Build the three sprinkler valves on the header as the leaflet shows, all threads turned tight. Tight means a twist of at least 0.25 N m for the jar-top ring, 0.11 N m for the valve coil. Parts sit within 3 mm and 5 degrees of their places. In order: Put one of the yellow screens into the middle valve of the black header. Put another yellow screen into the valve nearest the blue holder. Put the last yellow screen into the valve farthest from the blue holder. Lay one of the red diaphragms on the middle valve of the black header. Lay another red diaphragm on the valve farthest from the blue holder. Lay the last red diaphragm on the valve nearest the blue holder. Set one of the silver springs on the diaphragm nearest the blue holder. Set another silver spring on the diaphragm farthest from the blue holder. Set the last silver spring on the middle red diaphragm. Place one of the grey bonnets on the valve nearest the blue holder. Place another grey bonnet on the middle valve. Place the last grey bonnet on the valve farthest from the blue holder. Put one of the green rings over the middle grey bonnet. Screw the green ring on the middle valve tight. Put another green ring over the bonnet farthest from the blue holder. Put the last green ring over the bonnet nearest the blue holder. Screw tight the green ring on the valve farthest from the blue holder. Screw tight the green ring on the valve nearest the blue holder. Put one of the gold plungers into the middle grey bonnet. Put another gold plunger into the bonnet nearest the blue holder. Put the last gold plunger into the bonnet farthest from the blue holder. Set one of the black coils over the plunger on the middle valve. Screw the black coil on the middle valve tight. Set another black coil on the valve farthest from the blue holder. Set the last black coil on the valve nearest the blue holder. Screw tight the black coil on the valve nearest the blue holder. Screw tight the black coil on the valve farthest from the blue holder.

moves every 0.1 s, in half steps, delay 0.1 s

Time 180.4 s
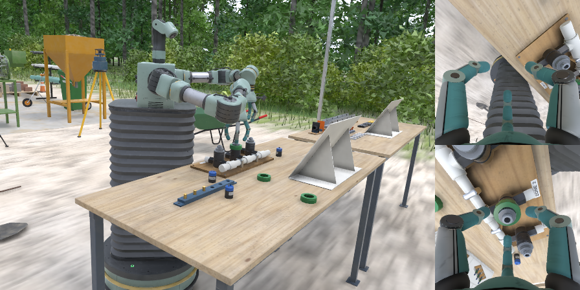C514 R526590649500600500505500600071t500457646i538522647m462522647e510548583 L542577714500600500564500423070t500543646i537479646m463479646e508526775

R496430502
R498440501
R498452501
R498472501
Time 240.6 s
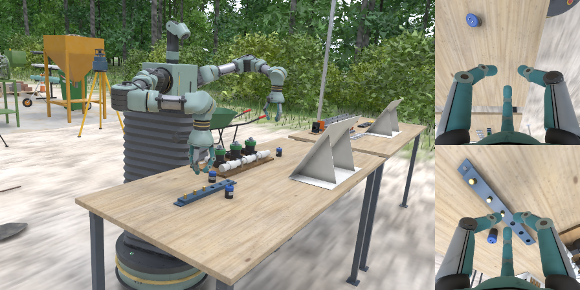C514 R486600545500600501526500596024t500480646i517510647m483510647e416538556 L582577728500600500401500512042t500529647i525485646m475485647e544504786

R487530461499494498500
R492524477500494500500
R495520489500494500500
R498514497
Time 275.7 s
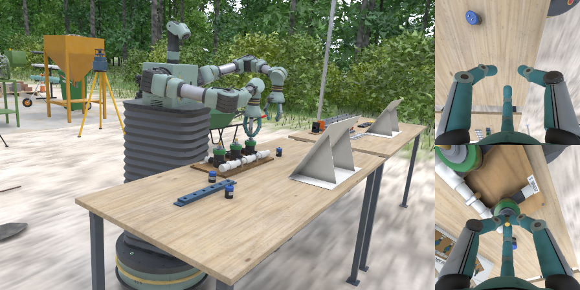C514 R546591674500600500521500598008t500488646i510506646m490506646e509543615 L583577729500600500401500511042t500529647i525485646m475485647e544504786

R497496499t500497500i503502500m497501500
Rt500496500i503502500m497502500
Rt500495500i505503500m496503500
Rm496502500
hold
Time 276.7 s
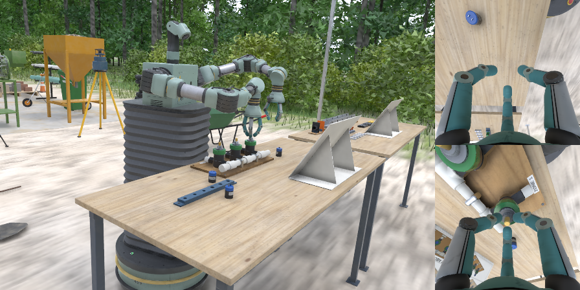C514 R546590674500600500521500598023t500481646i517510647m483509646e509543615 L583577729500600500401500511042t500529647i525485646m475485647e544504786

R497484499500498500500
R497476499500488500500
R496470498500474500500t500495501i504502500m496503501 L498498497500496500500
R493468488500456500500t500490501i509505500m491505501 L500506488500476500500
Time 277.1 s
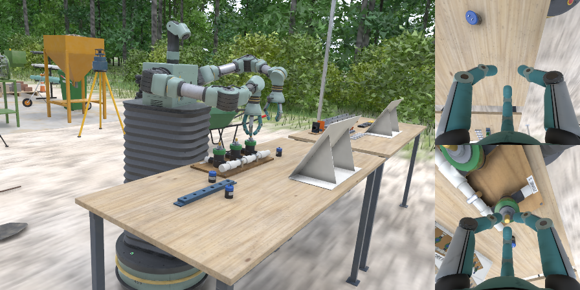C514 R546588674500600500517500599023t500481646i517510647m483509646e509541615 L583577729500600500401500511042t500529647i525485646m475485647e544504786

R485470476500442500500t500491500m492505500 L500514474500452500500
R475474452500436500500 L502526451500422500500
R465476430500434500500 L506536427500400500500
R454480408500434500500 L510544404500386500500
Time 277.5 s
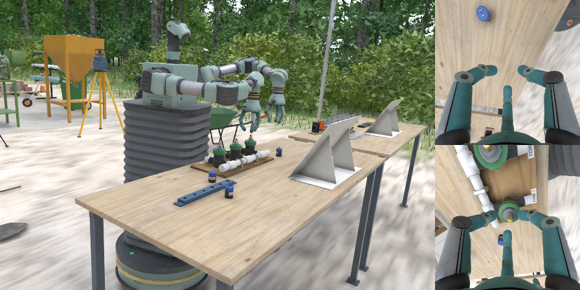C514 R543583670500600500483500599042t500471646i525515647m475514646e508535611 L584580724499600500402499480042t500529647i525485646m475485647e546505783

R445484390500432500500 L514548387502382499500
R439490378500432500500 L513552385502380499500
R434494369500432500500 L511554394500380500500
R432498366500434500500 L509556414499380498500
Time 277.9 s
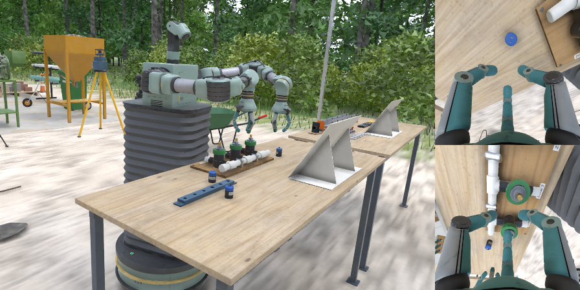C514 R534581650500600500446500584043t500471646i526515647m475515646e499530594 L586589705499600501439500421042t500529647i525485646m475485647e553511767

R429502365500434500500 L507554432499380498500
R429508365498434501500 L504550455499380498500
R431512364498432501500 L501544471499384498500
R432518366498432501500 L499536484499398498500
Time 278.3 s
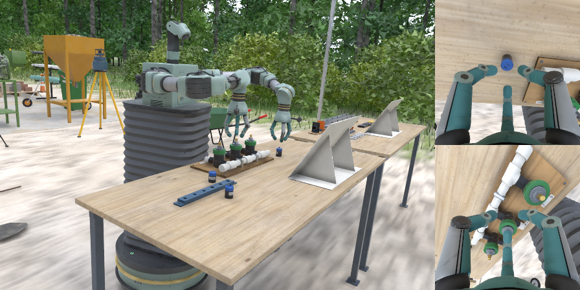C514 R522582627501600500417501556043t500471646i526515647m475515646e480527574 L588599693499600500506500400042t500529647i525485646m475485647e557520755

R432524366499432503500 L497530492500418500500
R432532366498432501500 L498518497500450500500
R433538367500432500500 L498508501500476500500
R438544379500432500500 L498500501
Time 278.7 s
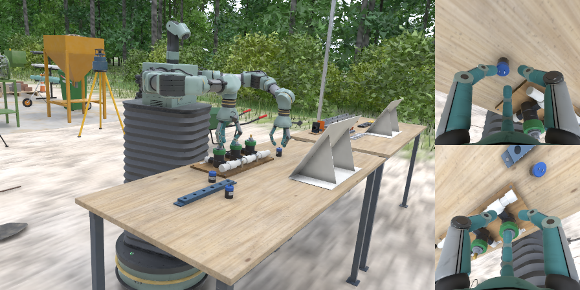C514 R510587603500600500402500518043t500471646i526515647m475515646e457525561 L588604691499600500549500413042t500529647i525485646m475485647e557525752

R445546395500432500500
R458546418498432501500
R468546438498432501500
R478544457498432501500
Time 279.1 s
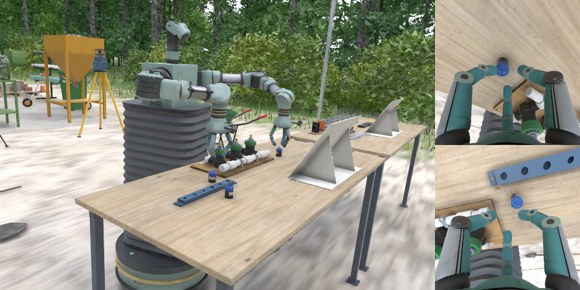C514 R501595585500600500402500478043t500471646i526515647m475515646e439527556 L588604691500600500550500414042t500529647i525485646m475485647e557526752

R485540472500434500500
R490534485499442498500
R496526493499454498500
R497516499500472500500
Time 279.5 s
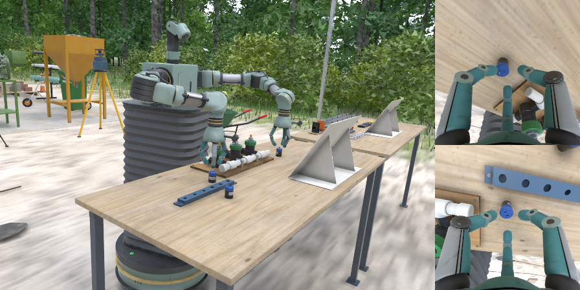C514 R499602580500600500418500443043t500471646i526515647m475515646e434529555 L588605691500600500550500414042t500529647i525485646m475485647e557526752

hold
L499498503
hold
hold
hold
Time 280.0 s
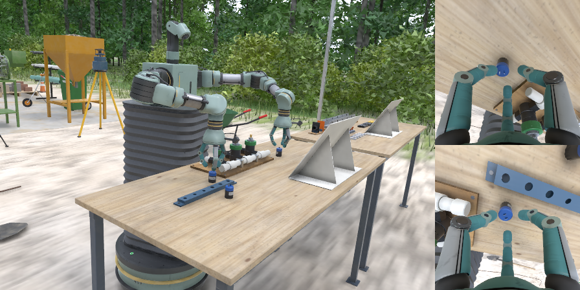C514 R499604579500600500423500436043t500471646i526515647m475515646e434530555 L588605691500600500550500414042t500529647i525485646m475485647e557526752

hold
hold
R500496504
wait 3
R500508504499500498500 L496506509
R502518506 L496514517
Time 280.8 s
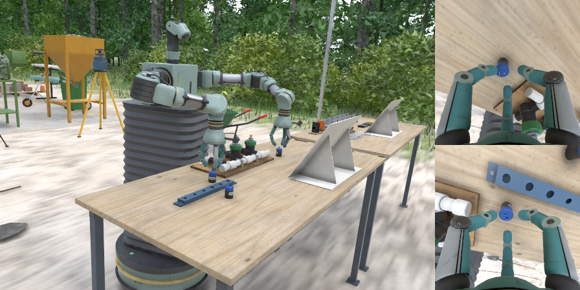C514 R499604580500600500423500436043t500471646i526515647m475515646e434530555 L588605691500600500550500414042t500529647i525485646m475485647e557526752

R501530509 L497526521
R500532507 L497532518
R499534506 L499534513
R499530503t500504500i496497499m503498500 L499530506t500495500i497502500m504502500
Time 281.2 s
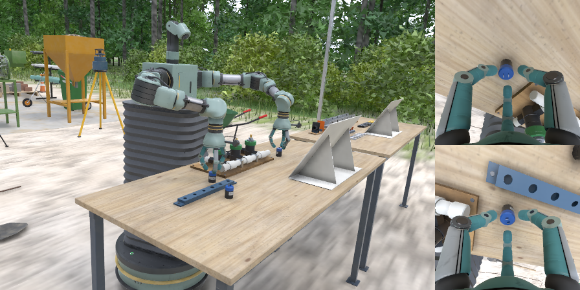C514 R499609581500600500423500436043t500471646i526515647m475515646e435532556 L588609694500600500550500414042t500529647i525485646m475485647e557528754

R499522503t500509500i495497499m508495500 L498522504i496502500
R498514501t500504500i495497500m504498500 L497516502t500495500i496503500m504502500
R498506501t500505500i496498500m504498500 Lt500495500i496503500m504502500
Ri496498500m503498500 L498502501t500496500i496502500m504502500
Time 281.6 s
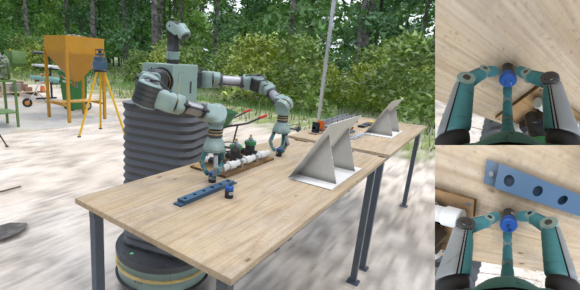C514 R499613581500600500423500436032t500477646i522513646m480512647e436534556 L588613694500600500550500414034t500524647i522487646m478487647e557531754

Rt500502499i496498498m504498498 Lt500497499i497502499m503502499
R499496503t500508496i488493494m512493494 Lt500490495i488507494m512507494
R499484503t500515493i480489489m520489489 Lt500485492i481511489m519512489
R500466504500496500500t500518491i477487486m523487486 Lt500488495i486508493m515510492
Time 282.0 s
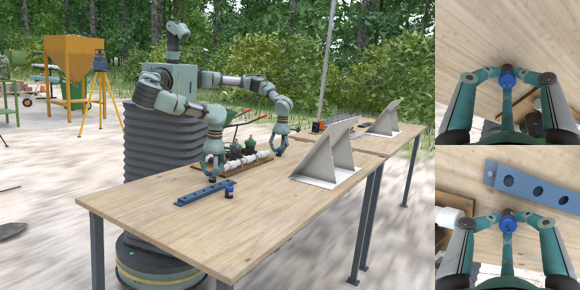C514 R499614581500600500423500436027t500479646i519511646m482510646e436535556 L588614694500600500550500414027t500520646i518489646m481489646e557532754

R503438512500476500500t500519490i476486485m525486485 Lm515510492
R508416528498452501500m524486485 Li486508493m516510492
R517400553500420500500 Lt500488495
R526396576500396500500
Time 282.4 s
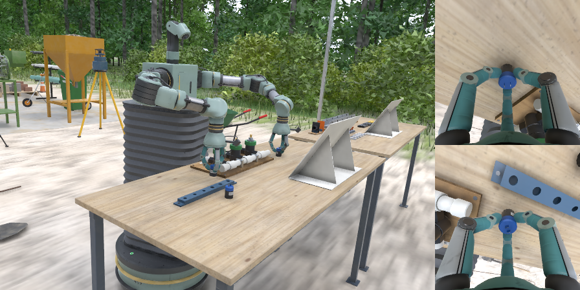C514 R500606582500600500431500428024t500480645i518510645m483510645e436531556 L588614694500600500550500414025t500520646i517490645m481489646e557532754

R535398601500382500500 Lm515510492
R543404620498376501500e601428533
R548414635498376501500e621426549
R551424645498376501500 Lt500489495i487508494
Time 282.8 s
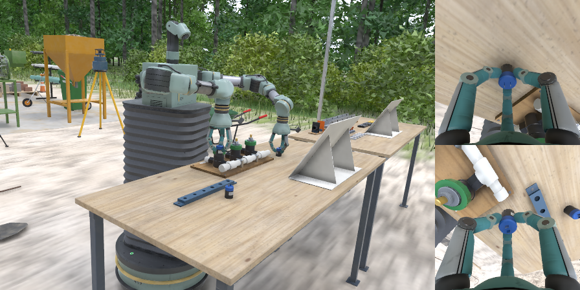C514 R506589598501600500490500401024t500480645i518510645m483510645e448520559 L588614694500600500550500414025t500520646i517490645m481489646e557532754

R553438648501376502500
R554450648501376502500
R550464643501376502500
R546474632500376500500 Li487507494m514509493
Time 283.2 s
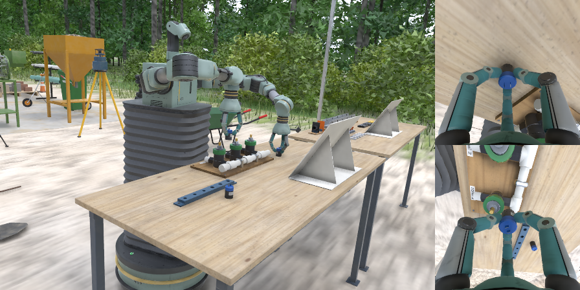C514 R516577623500600499561500421024t500480645i518510645m483510645e470509570 L588614694500600500550500414025t500520646i517490646m481489646e557532754

R538484613502376499500
R532490591502380499500
R522496564503394501500
R514498541500416500500
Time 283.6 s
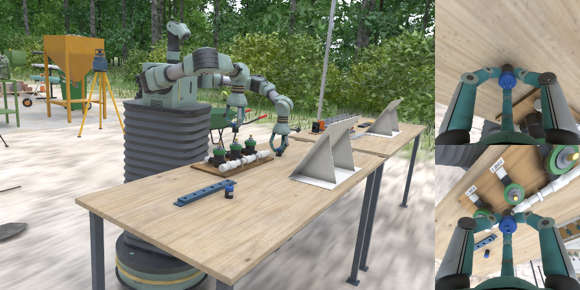C514 R524574644500600499599500483024t500480645i518510645m483510645e487503585 L588614695500600500550500414025t500520646i517490646m481489646e557531754

R506500520500448500500
hold
hold
hold
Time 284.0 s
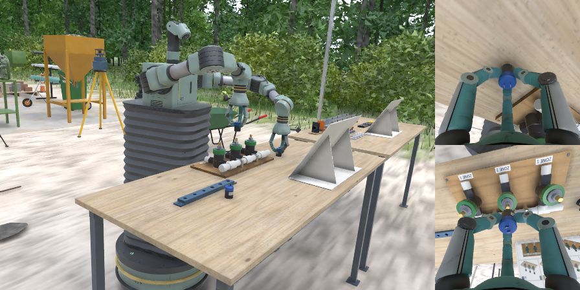C514 R526574649500600499598500522024t500480645i518510645m483510645e490501590 L588614695500600500550500414025t500520646i517490646m481489646e557531754

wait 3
R494498499 L497496499
hold
Lt500490496i488507494m513510493
hold
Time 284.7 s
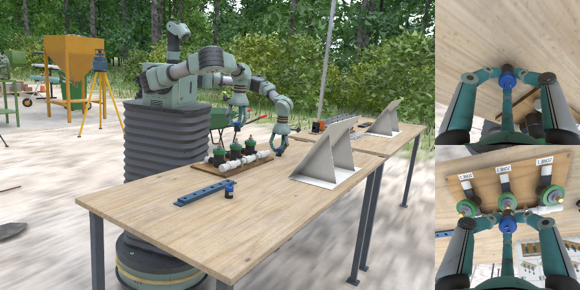C514 R525574649500600499598500522024t500480645i518510645m483510645e490501590 L588614694500600500550500414025t500520646i517490646m481489646e557531754

R497498499t500519490i477485485
hold
hold
hold
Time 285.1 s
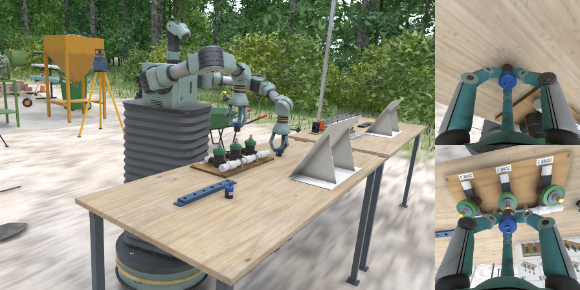C514 R525574649500600499598500522024t500480645i518510645m483510645e490501590 L588614694500600500550500414025t500520646i517490646m481489646e557531754

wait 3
R497508499501500502500
R497520499503500505500
R499536498502500506500
R500546500502500506500
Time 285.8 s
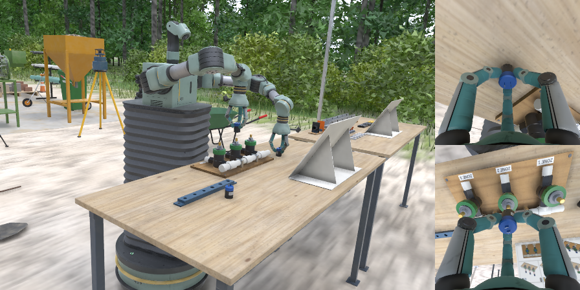C514 R525576649499600500598501522024t500480645i518510645m483510645e491503590 L588614694500600500550500414025t500520646i517490646m481489646e557531754

R498546501
R497542499
R497532499 L496496500
R497524499
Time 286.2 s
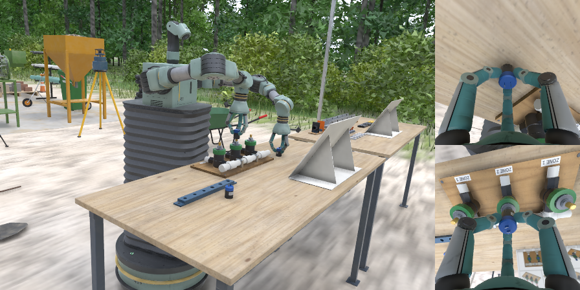C514 R526584649496600500598504522024t500480645i518510645m483510645e493508590 L588614694500600500550500414025t500520646i517490646m481489646e557531754

R497514499
R496510500m523485485
hold
hold
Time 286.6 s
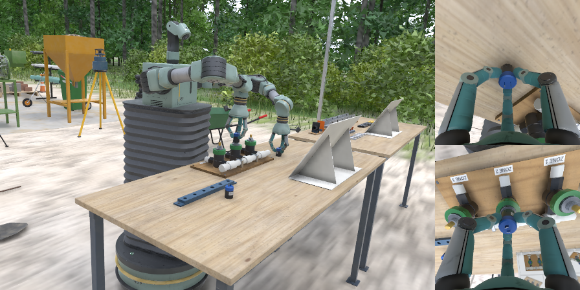C514 R526588649496600501598504522024t500480645i518510645m483510645e493511590 L588614694500600500550500414025t500520646i517490646m481489646e557531754

hold
R496498500500538500500
R496498500500578500500
R496498500500618500500
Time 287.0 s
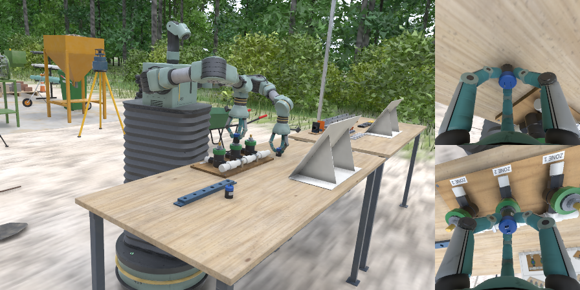C514 R526588649496600501599504511024t500481645i518510645m483510645e493511590 L588614694500600500550500414025t500520646i517490646m481489646e557531754

R496498500500636500500
R496498500502646499500 Li489507495m512509494
R497498502499648498500e496540486
R497498502500648500500
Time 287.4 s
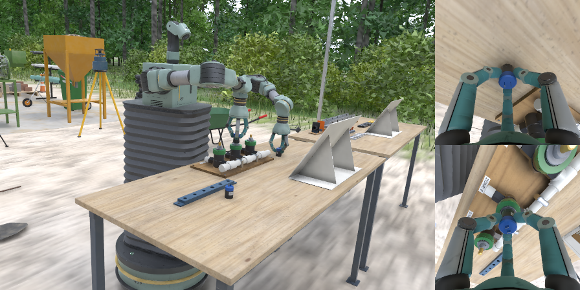C514 R526588649498600504577504436024t500481645i518510645m483510645e492515587 L588614694500600500550500414025t500520646i517490646m481489646e557531754

R497498502500648500500
R497498502500648500500t500519490i476485485m523484484
R498498504500650500500
R498498504500650500500 Li490507495
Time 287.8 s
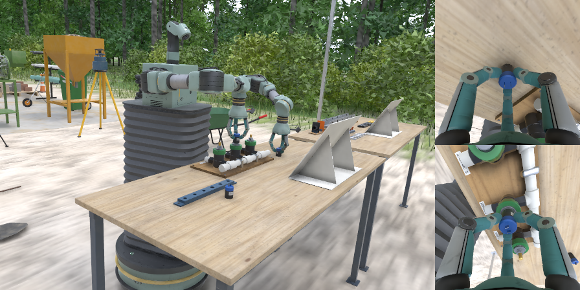C514 R526588649501600504499504400024t500481645i518510645m483510645e492522585 L588614694500600500550500414025t500520646i517490646m481489646e557532754

R498498504500650500500
R499498503499648498500e509544506
R499498503500648500500
R498498501500648500500
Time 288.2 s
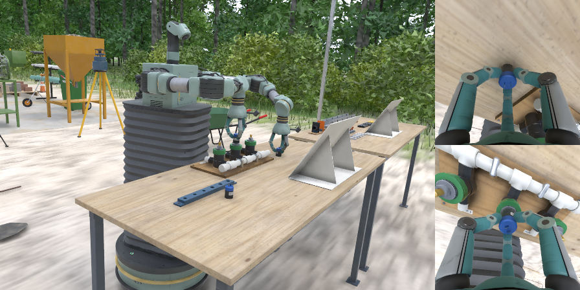C514 R526588649504600501421504439024t500481645i519510645m483510645e492528585 L588614694500600500550500414025t500520646i517490646m481489646e557532754

R498498501500648500500
R500498500498650501500
R500498500498650501500t500520489i475486484m523483484
R500498500500650500500e508546516
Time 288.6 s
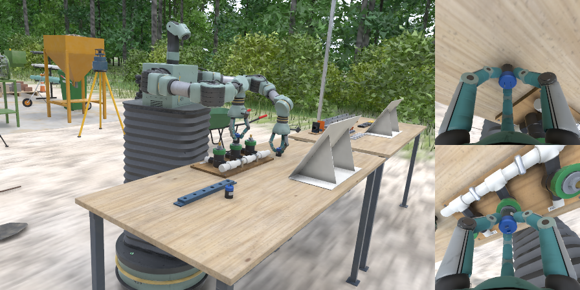C514 R526588649503600498403504523024t500480645i519509645m483510645e494535587 L588614694500600500550500414025t500520646i517490646m481489646e557532754

R499498498500648500500
R497498499500648500500
R497498499500644500500t500516492i480489489m518487489
R497498499500622500500t500505498i493496497m507495497
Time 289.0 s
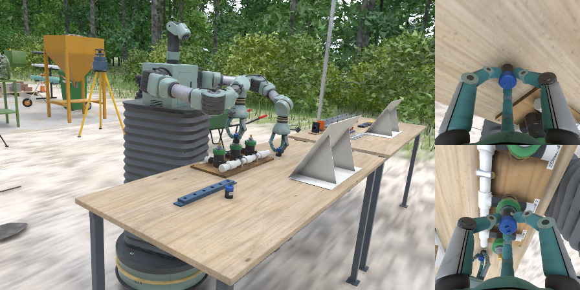C514 R526588649500600496457504590024t500480645i518510645m483510645e495542590 L588614694500600500550500414025t500520646i517490646m481489646e557531754

R497498499500588500500t500499500i501500500m500501500e499510503
R497496499504530500500t500498500i502501500m499501500e496492493
R497496499508474497500t500498500i502502500m497501500
R497496499508418497500t500497500i503502500m497501500
